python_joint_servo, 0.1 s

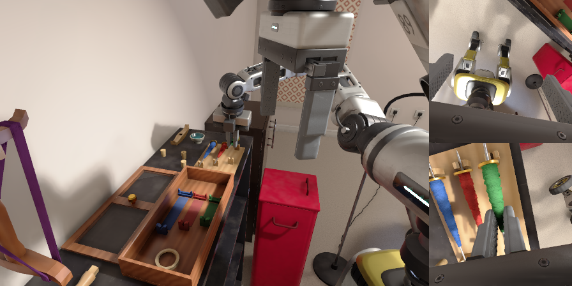R joints 15 115 -21 114 101 -83 131, 299 -489 72, -7 -20 -98, -90 44 -2, 9. L joints 153 2 -113 68 -26 102 -121, 341 -22 346, 0 0 -100, 0 -100 0, 110. Torso joints 481. Base. Camera 464 246 469, -12 -88 -47, -99 14 0
right.servo_j([0.267, 2.014, -0.374, 1.985, 1.762, -1.456, 2.285])
right.gripper.move(0.009)
left.servo_j([2.676, 0.032, -1.966, 1.179, -0.449, 1.775, -2.108])
left.gripper.move(0.110)
torso.move(0.481)
base.move(0.000, 0.000, 0.000)

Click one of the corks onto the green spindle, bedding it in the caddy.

right.servo_j([0.412, 2.015, -0.458, 1.908, 1.890, -1.437, 2.176])
right.gripper.move(0.000)
